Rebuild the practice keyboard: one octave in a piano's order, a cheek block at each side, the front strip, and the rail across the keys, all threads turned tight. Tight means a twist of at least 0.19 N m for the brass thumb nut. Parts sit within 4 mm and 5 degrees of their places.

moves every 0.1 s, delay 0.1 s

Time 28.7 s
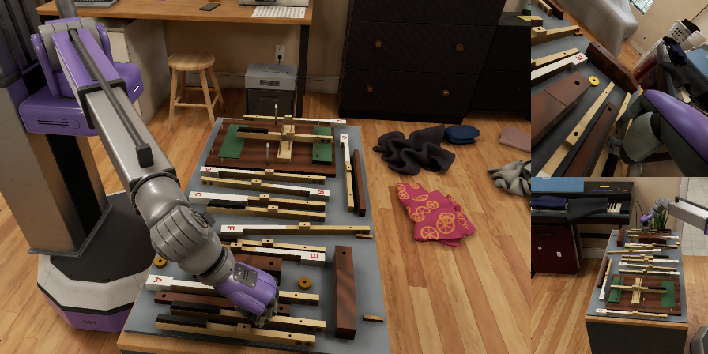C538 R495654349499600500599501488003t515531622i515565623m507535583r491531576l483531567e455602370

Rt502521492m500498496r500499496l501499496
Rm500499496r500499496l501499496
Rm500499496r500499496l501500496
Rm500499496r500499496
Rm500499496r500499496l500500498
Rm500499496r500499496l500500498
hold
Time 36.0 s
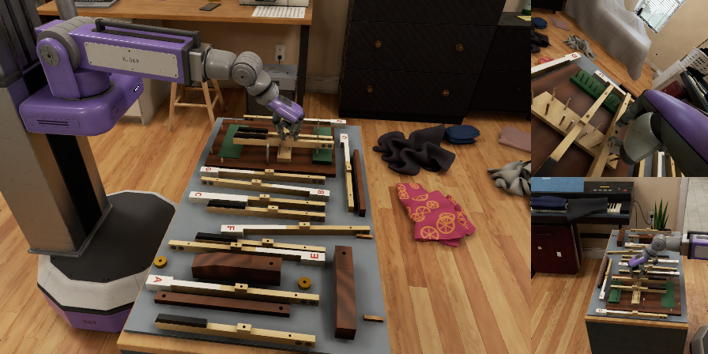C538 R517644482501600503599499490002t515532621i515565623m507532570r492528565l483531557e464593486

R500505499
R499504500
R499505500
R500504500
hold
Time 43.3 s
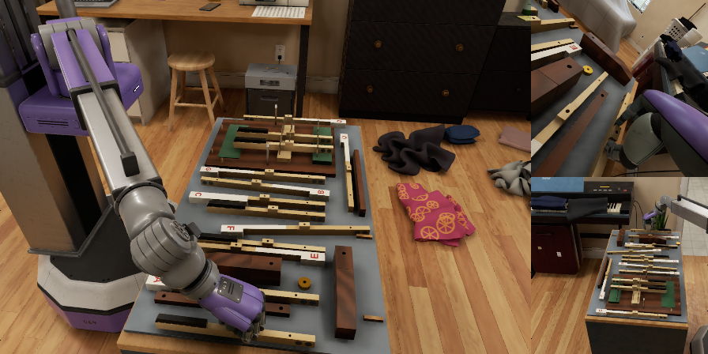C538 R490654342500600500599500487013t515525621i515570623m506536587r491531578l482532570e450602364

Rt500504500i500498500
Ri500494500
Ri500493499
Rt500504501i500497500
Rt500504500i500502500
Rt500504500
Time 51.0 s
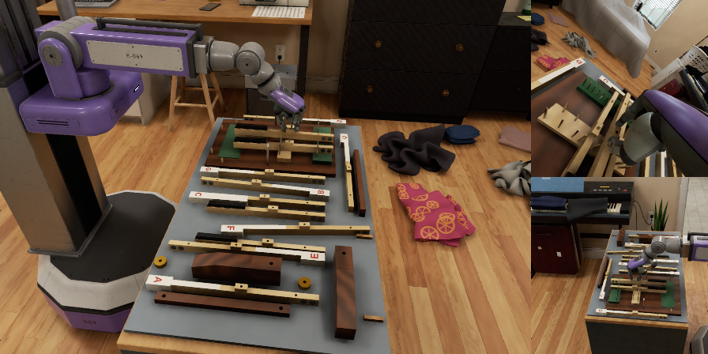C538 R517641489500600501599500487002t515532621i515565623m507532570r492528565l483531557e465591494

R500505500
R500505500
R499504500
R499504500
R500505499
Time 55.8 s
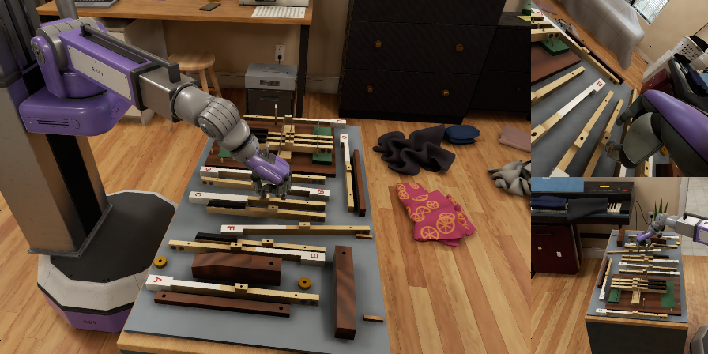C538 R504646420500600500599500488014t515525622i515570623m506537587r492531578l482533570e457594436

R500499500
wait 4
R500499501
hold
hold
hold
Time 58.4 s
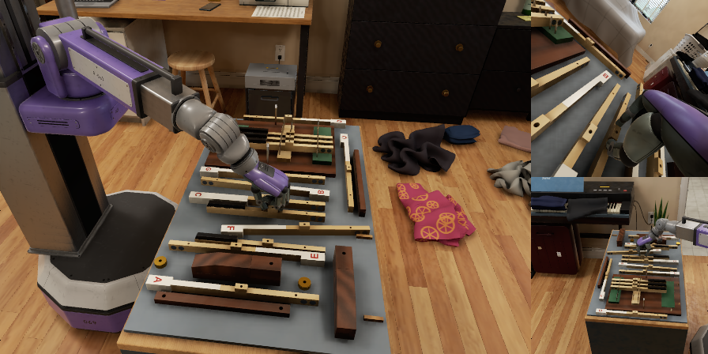C538 R504654420500600500599500488009t515528622i515567623m506537587r492531578l482533570e457601436

Rt500504499i500496500r500500499
Rt501511496i502487498m500498496r500499496l501499498
Rt502518493i503479495l501499496
Rt502518493i503480495m501498496r500499496l502499496
Rt502519493i503479495m501498496r500499496l502500496
Rm500498496r500499496l502500496
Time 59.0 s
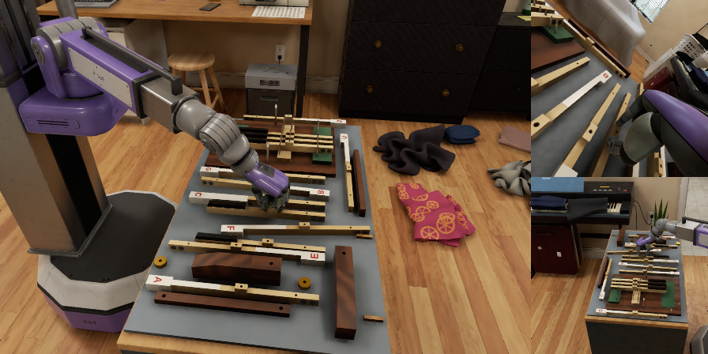C538 R504654420500600500599500488003t515532621i515565623m506535583r492530575l483532566e457601436

Rm500499496r500499496l501499496
Rm500499496r500499496l500499496
R499498500m500499496r500499496l500499496
R499494500m500499496r500499496
R500487500i503481495m500499496r500499496l500500498
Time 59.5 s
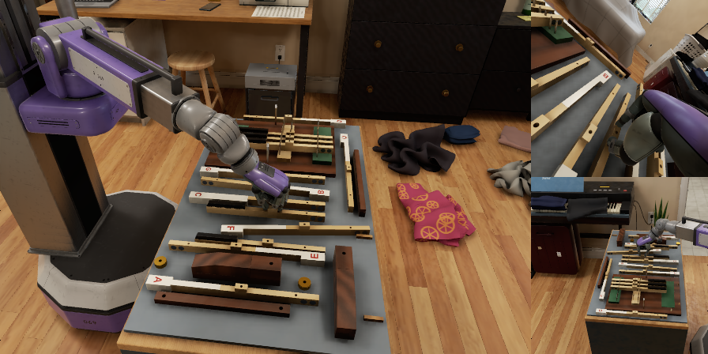C538 R504654420500600500599500488002t515531622i515564622m507533577r492529569l483530560e457601436

R500479500t502519493i503483496m500499496r500500496l500501498
R499472501
R499466500t502517493i502485496m500500497
R500464502t502517494m500501498r500501498
R502465504i501486496r500501498
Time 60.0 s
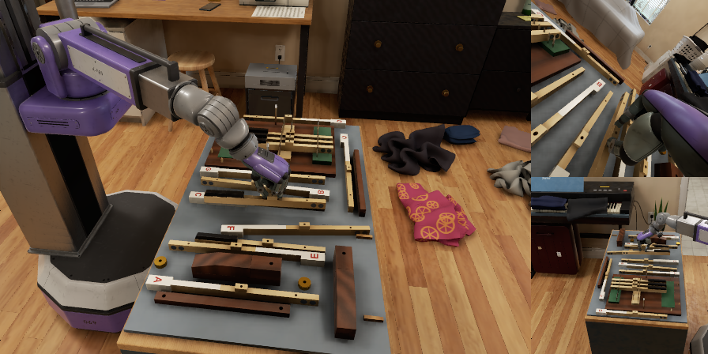C538 R504643420500600500599500488002t515530622i516564623m507532571r492528565l483531556e457592436

R506470510t502520493i502484496
R511476520500500501500
R517484533501500502500
R522492544501500502500t503521492i503483495
R524496551500500502500i503482495
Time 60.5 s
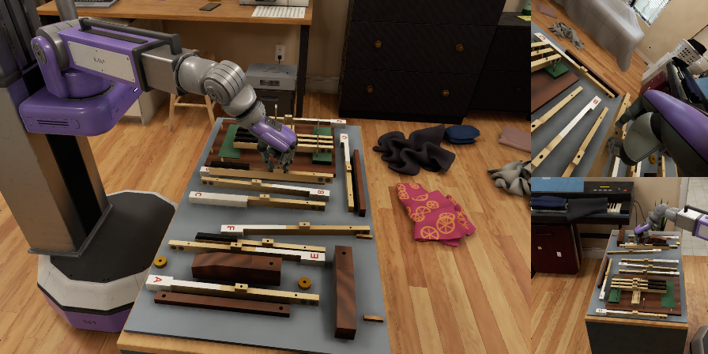C538 R508629428498600500599502488002t515531622i515564622m507532570r492529564l483531556e461580443

R523498556500500503500i503481495
R521499559501500503500t502519492
R518500559501500503500
R515499560501500502500
R512499561501500502500
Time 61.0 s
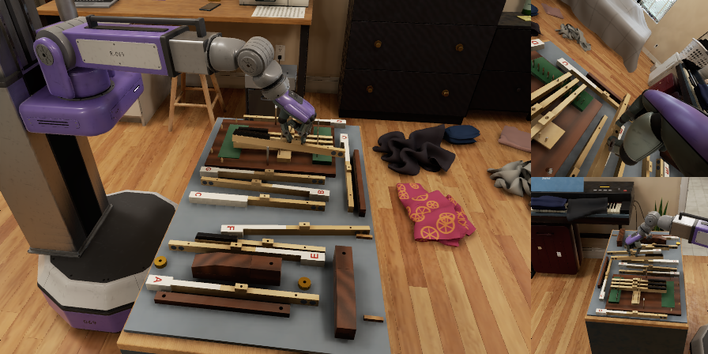C538 R520628458493600500599507488002t516532621i515566623m507532570r492529564l483531556e472578467

R508499561501500503500t501518493i503479494
R506499561501499503500
R503499561501499503500
R500499561501500503500
R497502556
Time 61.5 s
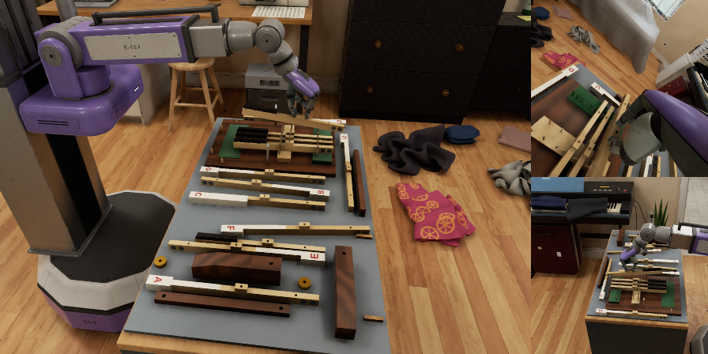C538 R524628490487599501599513488002t515532621i515565623m507533570r492529564l483531556e478577493

R497505547501500502500
R497509535
R497511522
R497511511
R499509504
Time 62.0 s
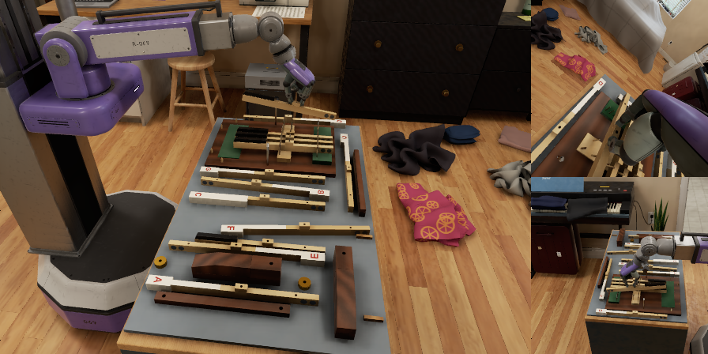C538 R523632513484599501598516488002t515532621i515565623m507533570r492529564l483531556e478580511

R500506500
hold
hold
hold
hold
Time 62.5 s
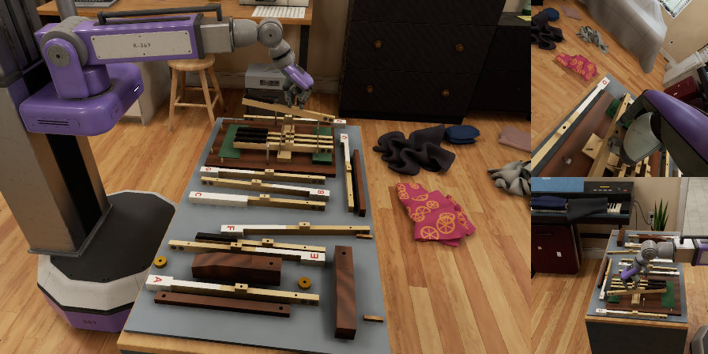C538 R523635514484599502598516488002t515532621i515565623m507533570r492529564l483531556e478582512

R499499499
hold
R499499498
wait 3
R498499499501500500500
R497500498503501499500
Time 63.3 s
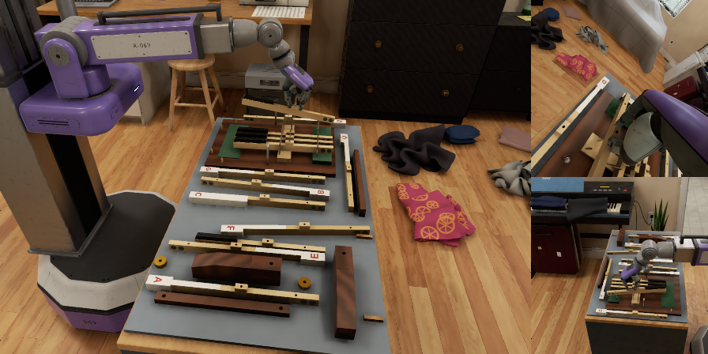C538 R523635513484599502598516488002t515532621i515565623m507533570r492529564l483531556e478582512

R497501498
R498503499
R499504499501500499500
R499505499
R498505499500500497500
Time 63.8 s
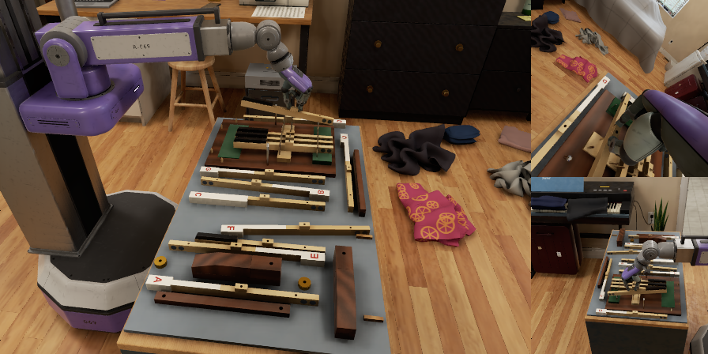C538 R522637513485599505598515488002t515532621i515565623m507533570r492529564l483531556e476584510

R497504500499500495500
R496504500499500494500
R496505500499500493500
R496505500499500493500
R496504500499500493500
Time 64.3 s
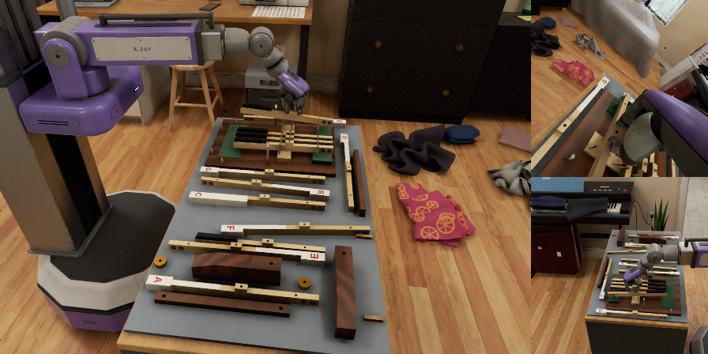C538 R521640513494600504599507488002t515532621i515565623m507533570r492529564l483531556e471588511

R497504500500500494500t503518493
R498505500
R499505499
R500505499
R500505499
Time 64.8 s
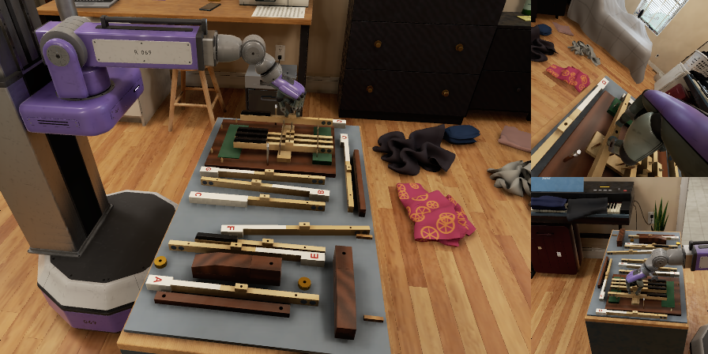C538 R520643513501600503599499488002t516532621i515565623m507533570r492529564l483531556e466592511

R500505500
R499504500
R499504499
R499505499
R500505499
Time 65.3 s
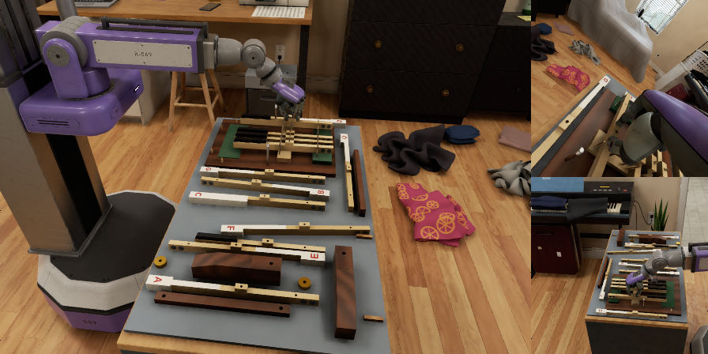C538 R520646513501600503599499488002t516532621i515565623m507533570r492529564l483531556e466594511

R500503500
hold
hold
hold
R499500499t501509497i502489498
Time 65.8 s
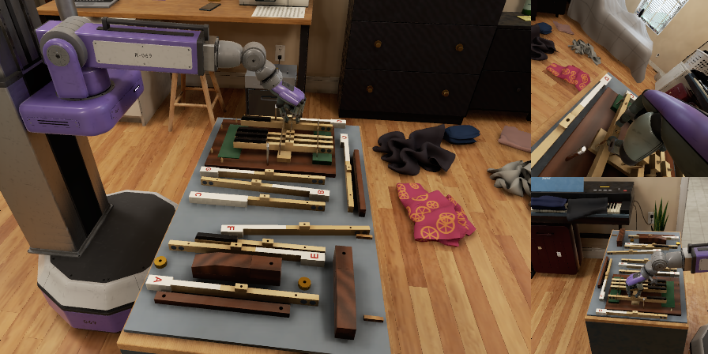C538 R520647513501600503599499488002t516532621i515565623m507533570r492529564l483531556e467596511

Rt500501500i500501500r500499500
Rt500499500r500500499
Rr500501500
Rt500499500i500499500r500501500
Rt500499500i500501500
Rt500497500i500502500
R500499500t500497500i500502500
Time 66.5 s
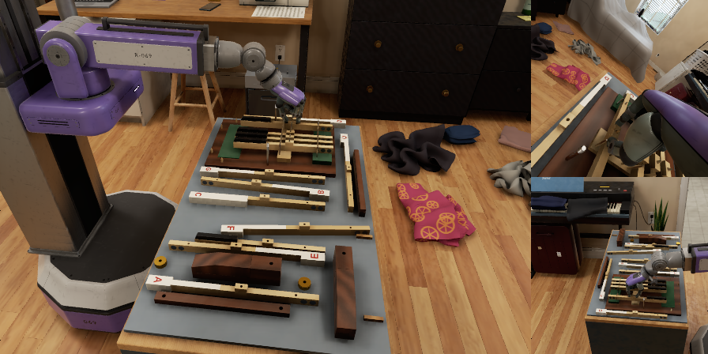C538 R520647513501600503599499488005t516530621i515568623m507532570r492529565l483531556e466596511

Rt500497500i500501500
Rt500498500i500499500m500500501
Rt500497500i500499500m500502505r499500503l500500502
Ri500501500m500502507l500500505
R499497499m500500509r499501510l499500508
R499493499m500502509l499501510
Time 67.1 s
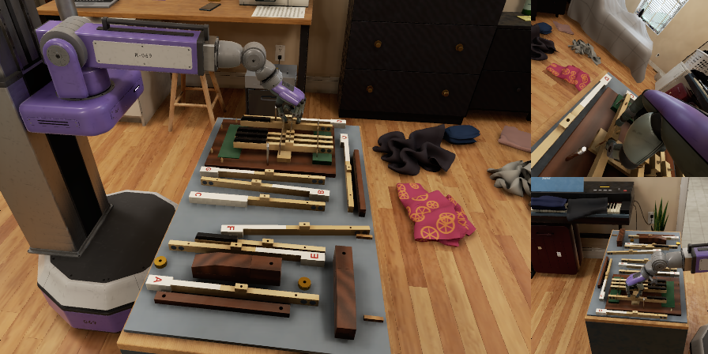C538 R520647513501600503599499488011t516526621i515569623m507534575r492529567l483531558e467596511

R500487499500501500500m500502505r500501507l500501508
R501481498m499503505r500501504l500501506
R506477493500505500500
R514477485500510500500
R523482475499518500500m500500502
